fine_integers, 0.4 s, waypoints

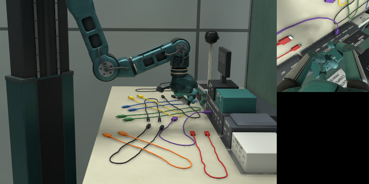R 335 367 94, 8 65 -76, 7 75 65, 35, tips 0 30 106, 21 12 152, -20 12 152. Base. Camera 1123 -859 480, -64 73 -23, 75 66 1
33506,36704,9406,1400,28949,10738,3508,0,3000,10649,2075,1198,15229,-2041,1178,15246,0,0,0

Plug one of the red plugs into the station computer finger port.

40515,31878,5830,-6168,30234,11012,3488,0,2977,10716,2078,1173,15233,-2018,1196,15250,-6,0,1
